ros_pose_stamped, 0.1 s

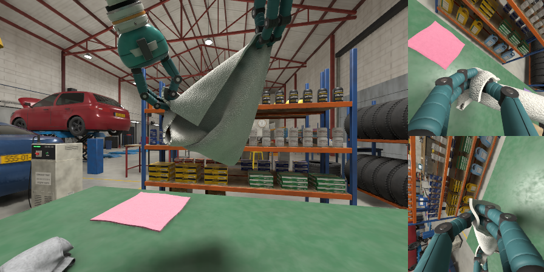R 540 -61 1309, 77 -1 -64, -61 -33 -72, 0, tips 0 -6 146, 12 6 147, -12 5 148. L 551 154 1189, 70 -14 -70, 28 -84 46, 0, tips 0 6 145, 12 -5 147, -12 -11 147. Base. Head 9 0. Camera 197 13 1105, 99 15 0, 15 -99 0
right_pose: {position: {x: 0.5399, y: -0.0613, z: 1.3085}, orientation: {x: -0.738, y: 0.525, z: -0.347, w: 0.243}}
right_gripper: {position: 0.0000}
right_thumb: {thumb_x: 0.0000, thumb_y: -0.0062, thumb_z: 0.1463}
right_index: {index_x: 0.0115, index_y: 0.0063, index_z: 0.1474}
right_middle: {middle_x: -0.0115, middle_y: 0.0050, middle_z: 0.1476}
left_pose: {position: {x: 0.5514, y: 0.1537, z: 1.1893}, orientation: {x: 0.895, y: 0.223, z: 0.349, w: 0.168}}
left_gripper: {position: 0.0000}
left_thumb: {thumb_x: 0.0000, thumb_y: 0.0060, thumb_z: 0.1451}
left_index: {index_x: 0.0115, index_y: -0.0052, index_z: 0.1467}
left_middle: {middle_x: -0.0115, middle_y: -0.0108, middle_z: 0.1467}
base: {forward: 0.0000, left: 0.0000, turn_left: 0.000}
head: {pan: 0.150, tilt: 0.001}

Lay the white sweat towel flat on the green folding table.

right_pose: {position: {x: 0.5398, y: -0.0613, z: 1.3086}, orientation: {x: -0.738, y: 0.525, z: -0.347, w: 0.243}}
right_thumb: {thumb_x: 0.0000, thumb_y: 0.0194, thumb_z: 0.1311}
right_index: {index_x: 0.0115, index_y: -0.0133, index_z: 0.1371}
right_middle: {middle_x: -0.0115, middle_y: -0.0150, middle_z: 0.1372}
left_pose: {position: {x: 0.5492, y: 0.1549, z: 1.1909}, orientation: {x: 0.895, y: 0.223, z: 0.349, w: 0.168}}
left_thumb: {thumb_x: 0.0000, thumb_y: -0.0104, thumb_z: 0.1356}
left_index: {index_x: 0.0115, index_y: 0.0078, index_z: 0.1397}
left_middle: {middle_x: -0.0115, middle_y: 0.0027, middle_z: 0.1400}
head: {pan: 0.152, tilt: 0.001}
